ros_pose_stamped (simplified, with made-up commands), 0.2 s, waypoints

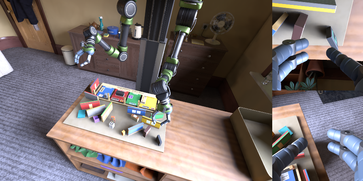R 489 -422 333, 69 -33 -64, -27 -94 20, 30, tips 0 -24 146, 12 23 147, -12 23 147. L 658 211 148, 31 -8 -95, 10 99 -5, 27, tips 0 22 145, 12 -22 147, -12 -21 146. Base. Camera 1146 147 825, -72 -15 -68, -28 96 8
right_pose: {position: {x: 0.4894, y: -0.4225, z: 0.3326}, orientation: {x: 0.903, y: -0.085, z: 0.396, w: 0.148}}
right_gripper: {position: 0.0301}
right_thumb: {thumb_x: 0.0000, thumb_y: -0.0241, thumb_z: 0.1457}
right_index: {index_x: 0.0115, index_y: 0.0232, index_z: 0.1468}
right_middle: {middle_x: -0.0115, middle_y: 0.0229, middle_z: 0.1469}
left_pose: {position: {x: 0.6576, y: 0.2112, z: 0.1485}, orientation: {x: 0.045, y: 0.986, z: -0.032, w: 0.158}}
left_gripper: {position: 0.0266}
left_thumb: {thumb_x: 0.0000, thumb_y: 0.0220, thumb_z: 0.1447}
left_index: {index_x: 0.0115, index_y: -0.0219, index_z: 0.1466}
left_middle: {middle_x: -0.0115, middle_y: -0.0213, middle_z: 0.1461}
base: {forward: 0.0000, left: 0.0000, turn_left: 0.000}

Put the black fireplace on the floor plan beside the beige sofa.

right_pose: {position: {x: 0.4892, y: -0.4224, z: 0.3327}, orientation: {x: 0.902, y: -0.085, z: 0.396, w: 0.148}}
right_gripper: {position: 0.0302}
right_thumb: {thumb_x: 0.0000, thumb_y: -0.0240, thumb_z: 0.1457}
right_index: {index_x: 0.0115, index_y: 0.0233, index_z: 0.1468}
right_middle: {middle_x: -0.0115, middle_y: 0.0230, middle_z: 0.1469}
left_pose: {position: {x: 0.7088, y: 0.2400, z: 0.1398}, orientation: {x: -0.085, y: 0.981, z: -0.010, w: 0.174}}
left_gripper: {position: 0.0215}
left_thumb: {thumb_x: 0.0000, thumb_y: 0.0189, thumb_z: 0.1436}
left_index: {index_x: 0.0115, index_y: -0.0187, index_z: 0.1459}
left_middle: {middle_x: -0.0115, middle_y: -0.0185, middle_z: 0.1455}
base: {forward: 0.0000, left: 0.0002, turn_left: 0.000}
